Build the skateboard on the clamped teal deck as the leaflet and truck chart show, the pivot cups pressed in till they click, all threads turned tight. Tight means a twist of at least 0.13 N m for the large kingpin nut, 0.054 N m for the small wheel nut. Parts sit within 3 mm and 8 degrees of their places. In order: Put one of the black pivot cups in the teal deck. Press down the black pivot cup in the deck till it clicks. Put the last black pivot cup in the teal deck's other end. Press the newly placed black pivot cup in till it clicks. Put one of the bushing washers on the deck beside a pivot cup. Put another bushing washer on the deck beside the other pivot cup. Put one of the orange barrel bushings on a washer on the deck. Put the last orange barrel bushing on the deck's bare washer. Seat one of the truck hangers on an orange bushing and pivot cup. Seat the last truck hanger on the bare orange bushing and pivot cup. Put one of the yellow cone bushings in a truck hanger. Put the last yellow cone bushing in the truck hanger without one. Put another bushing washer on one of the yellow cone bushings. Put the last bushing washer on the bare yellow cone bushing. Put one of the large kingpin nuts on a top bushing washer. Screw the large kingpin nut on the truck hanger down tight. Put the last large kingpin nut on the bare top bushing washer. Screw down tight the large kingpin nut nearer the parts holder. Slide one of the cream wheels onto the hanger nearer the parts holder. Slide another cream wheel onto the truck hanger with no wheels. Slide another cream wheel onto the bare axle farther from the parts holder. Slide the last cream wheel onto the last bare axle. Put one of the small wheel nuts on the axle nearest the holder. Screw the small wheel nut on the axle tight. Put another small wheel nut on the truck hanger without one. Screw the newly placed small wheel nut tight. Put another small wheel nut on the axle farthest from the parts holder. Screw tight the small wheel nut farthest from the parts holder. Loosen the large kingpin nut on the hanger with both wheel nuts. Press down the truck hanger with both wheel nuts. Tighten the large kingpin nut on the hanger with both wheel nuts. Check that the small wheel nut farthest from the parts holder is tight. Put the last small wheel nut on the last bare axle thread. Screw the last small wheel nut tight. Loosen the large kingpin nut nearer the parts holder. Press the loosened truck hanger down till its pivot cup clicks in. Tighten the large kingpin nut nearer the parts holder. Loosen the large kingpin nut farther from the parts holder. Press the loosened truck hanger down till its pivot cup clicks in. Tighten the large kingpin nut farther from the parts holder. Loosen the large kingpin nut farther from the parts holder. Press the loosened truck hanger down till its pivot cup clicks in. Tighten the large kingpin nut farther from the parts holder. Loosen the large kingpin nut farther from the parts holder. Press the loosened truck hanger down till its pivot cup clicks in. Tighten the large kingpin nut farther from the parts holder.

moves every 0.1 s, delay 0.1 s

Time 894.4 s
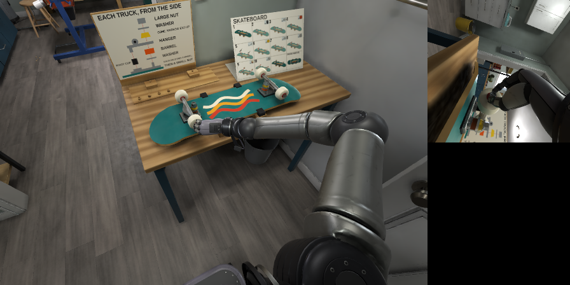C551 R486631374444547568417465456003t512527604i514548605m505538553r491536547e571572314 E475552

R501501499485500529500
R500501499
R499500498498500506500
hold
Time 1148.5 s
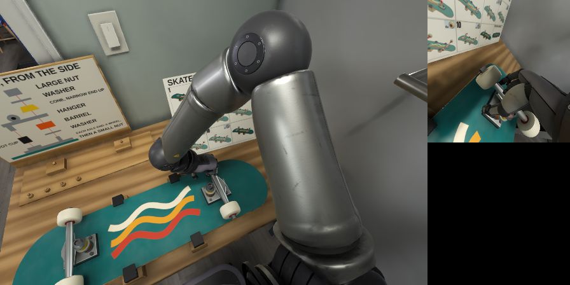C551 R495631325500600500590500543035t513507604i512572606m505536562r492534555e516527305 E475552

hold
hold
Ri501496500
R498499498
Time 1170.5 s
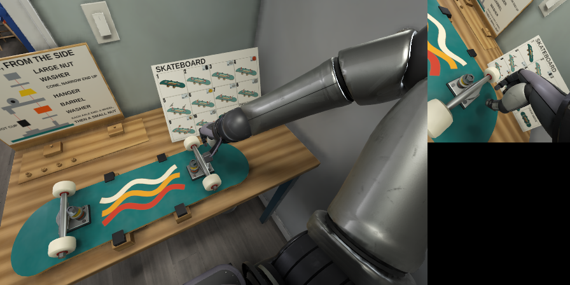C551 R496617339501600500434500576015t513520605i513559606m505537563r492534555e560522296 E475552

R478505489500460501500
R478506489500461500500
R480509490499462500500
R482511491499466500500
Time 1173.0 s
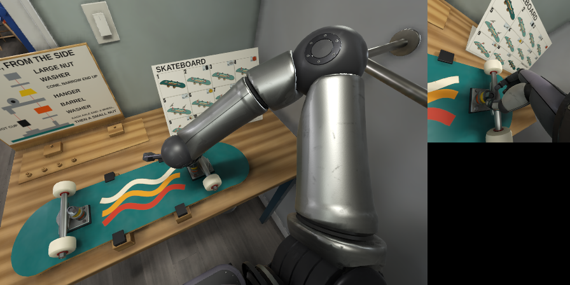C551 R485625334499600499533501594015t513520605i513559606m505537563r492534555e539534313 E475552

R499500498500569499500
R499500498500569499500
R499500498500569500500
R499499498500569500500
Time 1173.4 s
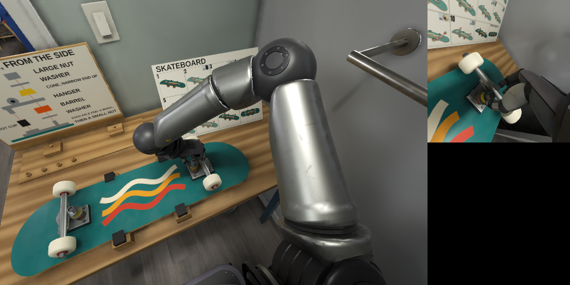C551 R485625333500600500591500542015t513520605i513559606m505537563r492534555e526539315 E475552

R499499498500568500500
R499499498500568500500
R499500499500568500500
R499500499500567500500e515518510
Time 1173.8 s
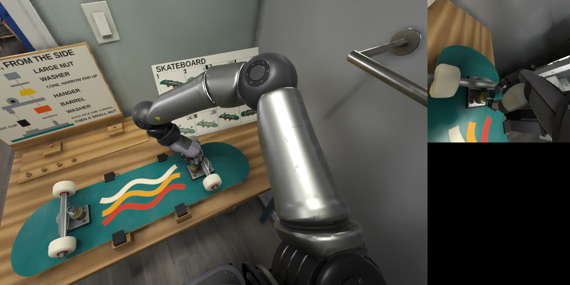C551 R485625333500600500593501464015t513520605i513559606m505537563r492534555e522545317 E475552

R500502499499551500500
R500505499499530500500
R500505499
hold
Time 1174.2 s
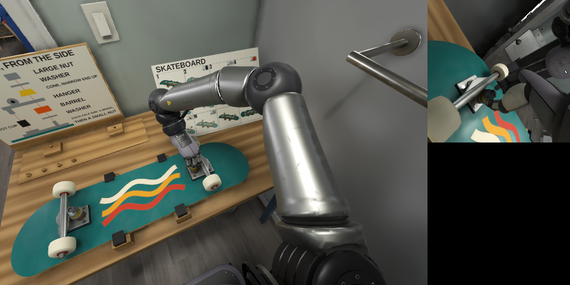C551 R485626333500600500561500421015t513520605i513559606m505537563r492534555e526550320 E475552

hold
hold
R500500498500499500500t500503500i500496500
R500501498500498500500t500506500i500493500
hold
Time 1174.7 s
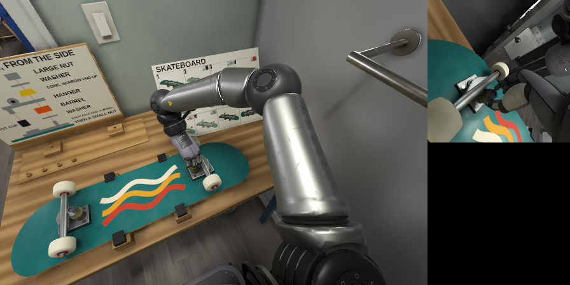C551 R485627333500600500560500420015t513520605i513558606m505537563r492534555e526551320 E475552

R500500498501498500500t500505500i501493500
R500500499501498499500t500505500i501494500
R499499499500496499500t500506498i501492497
R499500499500490500500t501520492i503480491m500500498r500500498
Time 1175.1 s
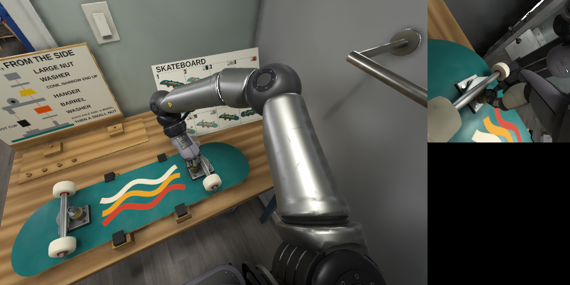C551 R485627333500600500562500422007t513525605i513552607m505537563r492534555e526551320 E475552

R499500499500482500500t503531484i506469482m500500497
R500499499500474500500t504534482i507466480r500500497
R500499499500471500500m500500497
R500499499500478500500m500500497r500500498
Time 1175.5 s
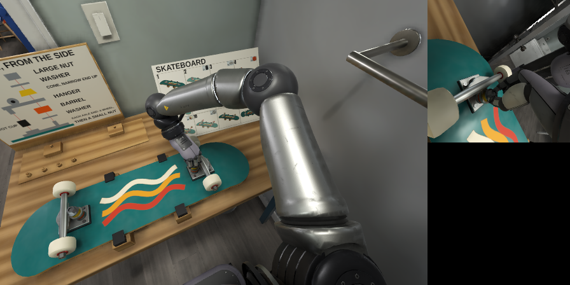C551 R485628333500600500575500433004t515527604i513551605m505537560r492534553e524550320 E475552

R501499500t500532483i508466479r500500498
Rt498532483m500500497r500500498
hold
Rt497532483m500500497r500500498
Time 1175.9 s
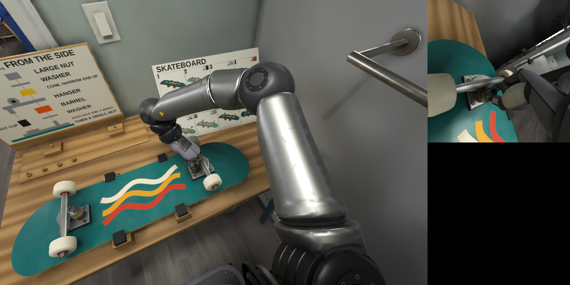C551 R485628332500600499586500449004t519528604i513551606m505537557r492534551e523549319 E475552

hold
R501499501501497500500
R501499501501492500500t496532483m500500498r500501498
R501499501501491500500
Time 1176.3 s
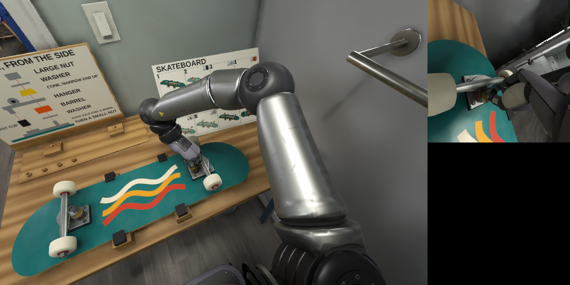C551 R485628332500600499587499450004t518528604i513551606m506537555r492534549e523549319 E475552

R501499501501493500500
Rt495532483i508465478m500501499r500501499
hold
hold
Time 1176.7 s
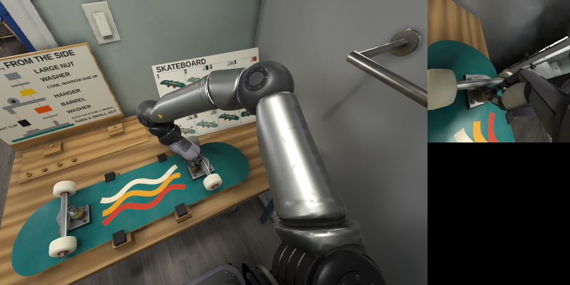C551 R485628332500600499590499456004t519528604i513551606m506538553r492535547e523549319 E475552

R501499501501494500500t494532483i507465478
R501499501501491500500
R501499501501491500500
hold
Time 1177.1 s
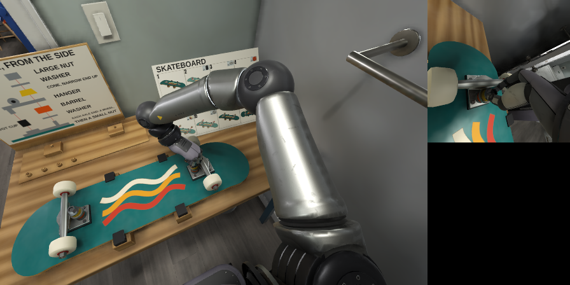C551 R485628333500600500592500462004t519528604i513551605m506538553r492536547e523549319 E475552

Rt492532483
hold
hold
R500499501500495500500
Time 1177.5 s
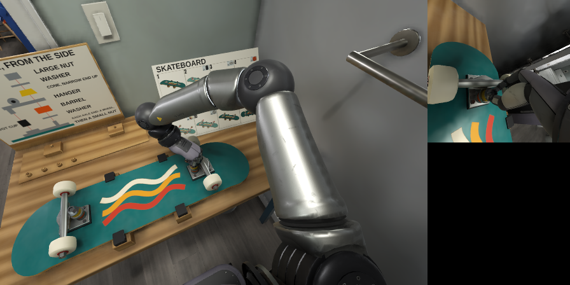C551 R485628333500600500593500464004t518528604i513551605m506538553r492536547e522548319 E475552

R500499501500490500500
hold
R500499500501494500500t492532483i507464477
hold
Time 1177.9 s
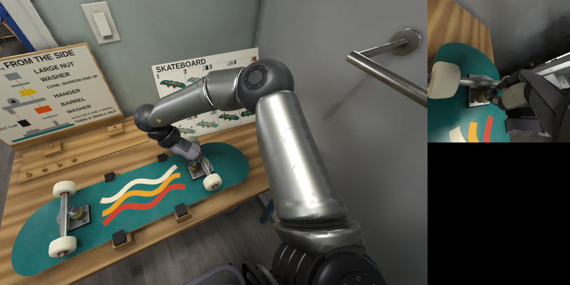C551 R485628333500600499596499472004t518528604i513551606m506538553r492536547e522548319 E475552

hold
hold
R500499501500495500500t491532483
R500499501500491500500
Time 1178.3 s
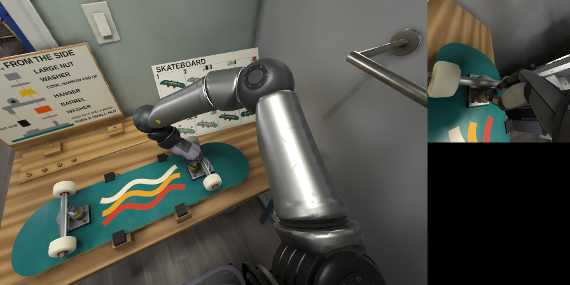C551 R485628332500600500596500473004t518528604i513551606m506538553r492536547e522548318 E475552

R500499501500491500500
hold
Rt506529486i505466478
R497498494500499501500t515527488i504470480
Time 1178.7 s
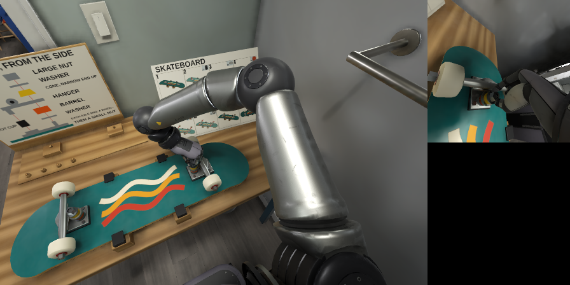C551 R485628333501600500598499481000t495533600i516545604m506538553r492536547e521547317 E475552

Rt521528487i504471481
R495497492
hold
Rt512511495i502493494r500500501
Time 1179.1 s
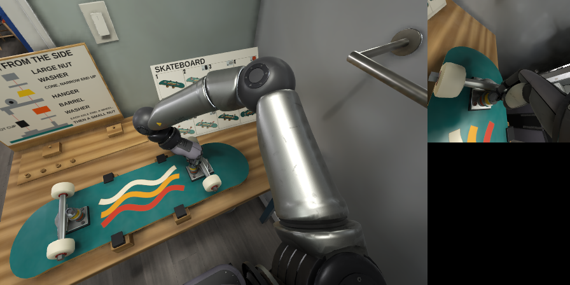C551 R485628332500600500598500482000t504550594i518520590m506540552r492536547e522547317 E475552

Rt505494504i497515510m500497504r500499504
Rt504476510i494534517m500497508r500497506
Rt503470510i494536516m500496507r500497506
Rt503466510m500499507r500499505
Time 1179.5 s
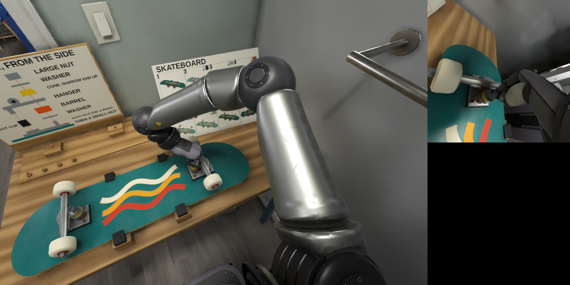C551 R485627333500600500598500482000t508548596i517531596m506537556r492534551e522547318 E475552

Rt505464508i496530508
Rt507461507i497521505
Rt508463504i497519504
Rt503487501i497518504
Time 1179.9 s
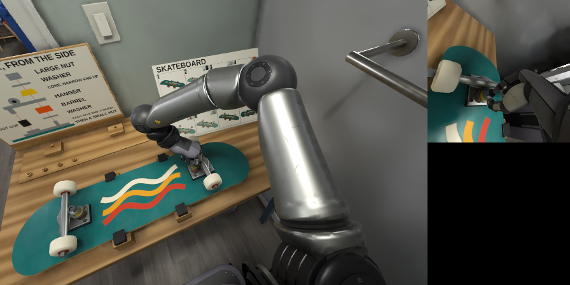C551 R485626333500600500598500482014t513515604i514547602m506537562r492533555e523546318 E475552

Rt499507500i497519504
Rt498514501i497522505
Rt498512500i497524505
Ri497526505
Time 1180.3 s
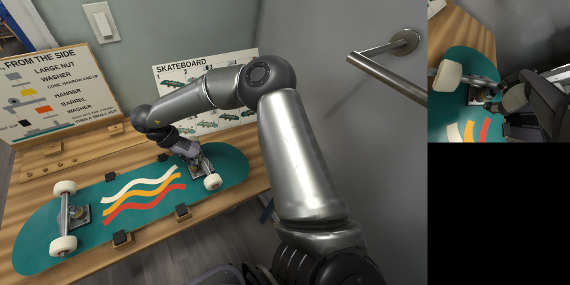C551 R484626333500600501598500482015t513515605i514548602m506537562r492533555e522546318 E475552

Ri497528504
Ri497530503
R504509499499498500500i497532502
R505509499499499500500i497533501
R505508499499512500500i497535501
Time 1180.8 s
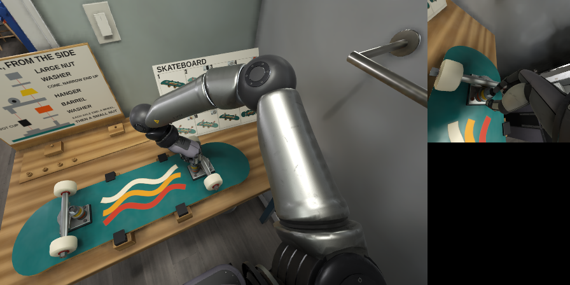C551 R484625333500600501598500482011t513520604i514549603m506537562r492533555e523546318 E475552

R505508499499529500500i497536500
R506508499499542500500i496537500
R506508498499547500500i496538500
R506508497499549500500i496538499
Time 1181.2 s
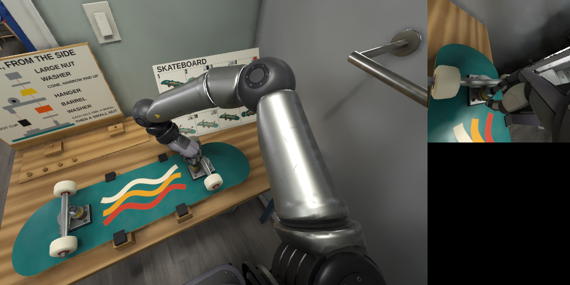C551 R484625333499600501592501460012t513520604i514551603m506537562r492533555e523547319 E475552

R506508496499547499500i496539499
R506508495499534499500i496540498
R505508494499519499500
hold
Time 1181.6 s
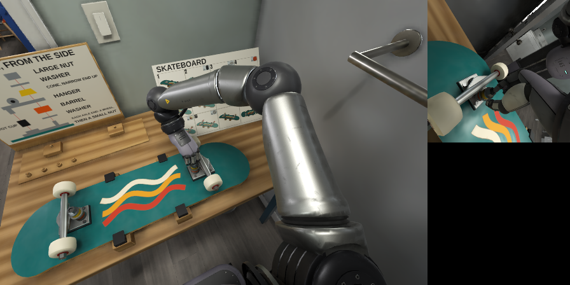C551 R484625334500600501560501420012t513520604i514551604m506537562r492533555e527550319 E475552

hold
hold
R507513489t500505500i497518503
R509517487499499500500t500506500i499505502
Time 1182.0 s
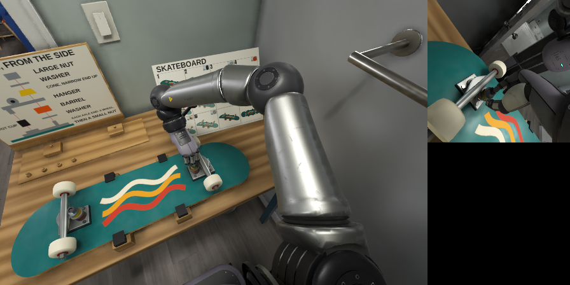C551 R484625334500600501555501417012t513520604i514551604m506537562r492533555e528550320 E475552

R508517487499498500500t500506500i499502502
Rt500505500i499506504
R503514497499498499500t500502500i498509506
R503512499499497499500
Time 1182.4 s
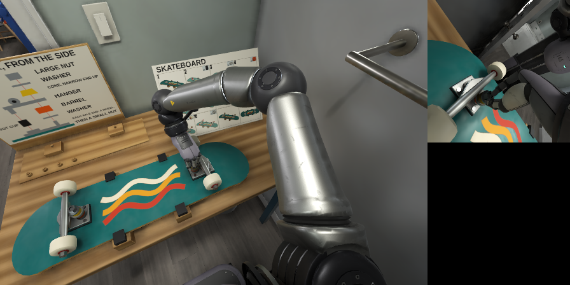C551 R485627332499600501557501418004t512521605i516537599m506537562r492533555e528550321 E475552

R503511499499490499500i498511507
R503511499499482500500t501504499i498511507
R502511500499474500500i498511507
R501511501499471499500i498510506
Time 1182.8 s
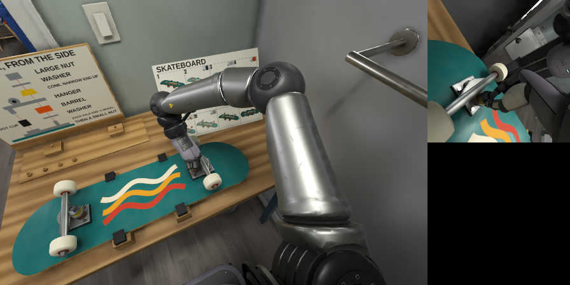C551 R486627332500600501564501423004t512518606i516532599m506537562r492533555e527550321 E475552

R500512501499478499500t501522495i499505502
Rt503535488i502494494m500500497r500500498
Rt505544480i504485486
R500511500t506541480i503487488r500500497
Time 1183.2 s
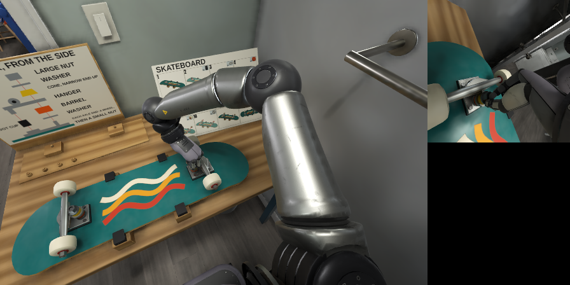C551 R486627332499600502581502442000t511521605i517530599m506537561r492533555e525549320 E475552

Ri503486490m500500497
Rr500500498
Rt506520494i502493496m500500499
Rt504491503i499503502m500500502r500500501
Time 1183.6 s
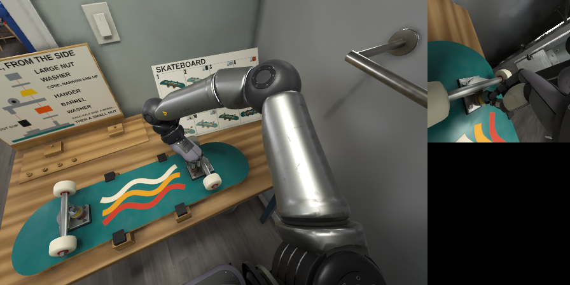C551 R486627331499600501582501443000t505533602i517527597m506537557r492533552e525549320 E475552

Rt500476508i499507504m500500502
Rt501479505i499509504
Rt502478505i502510504
Rt504474505i501517507m500500501r500500501
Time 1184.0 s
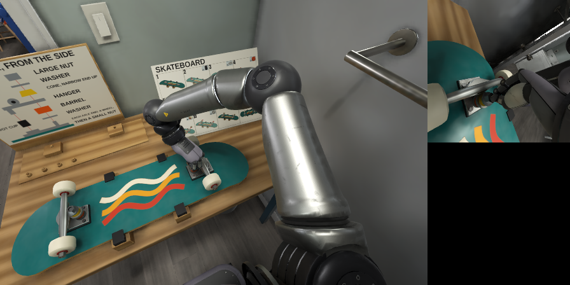C551 R486628331499600501582501443000t506540599i514526594m506537559r492533553e525549320 E475552

Rt506474504i496530510m500500502r500500502
R498506501499500499500t508480502i494538511m500500503
R500506500t509483501i493531511r500500502
Rt504506500i497512509m500500501r500501500
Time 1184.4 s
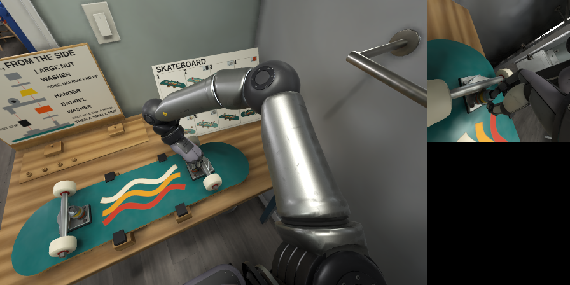C551 R486628332499600501582501443010t510514604i517534595m506537561r492533554e525549320 E475552

Rt502526495i500498503m500500497r500501498
Rt502540488i502489496r500500497
Rt499503500i496528510m500500501r500500501
Rt500499501i495536510
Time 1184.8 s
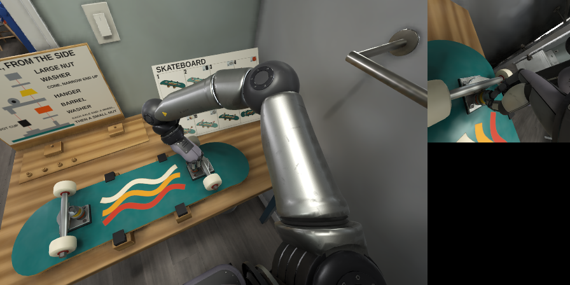C551 R486628332500600501582501443001t513521603i517531595m506537560r492534553e525549320 E475552

Ri494542510
Rt500499501i494545509
Ri493548508
R504508495498499499500i493552506
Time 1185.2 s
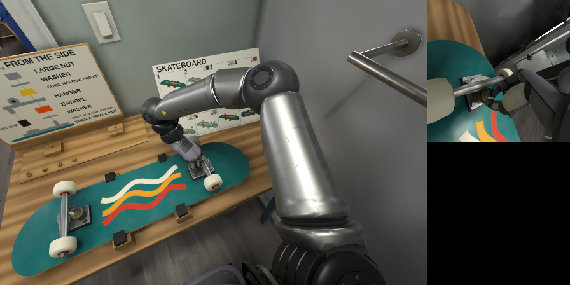C551 R486628332499600501582501443005t513520604i516537596m506537562r492534555e525549319 E475552

R504509495498497499500i493552505
R505509495498507499500i493551504
R505509494499527500500
R505509494499546500500
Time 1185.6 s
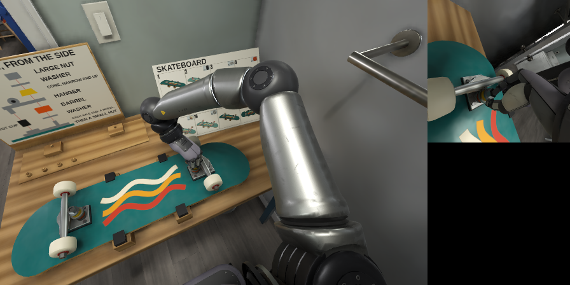C551 R485627332500600501583501444007t513520605i516540598m506537562r492534555e525549319 E475552

R506509494498557500500
R506509494497551499500
R506509494497533499500
R506509493498516499500
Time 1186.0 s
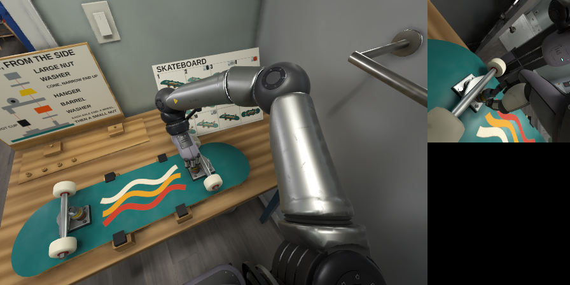C551 R485627332499600502542502409007t513520605i515540598m506537562r492534555e532550320 E475552

hold
hold
hold
Ri494549503
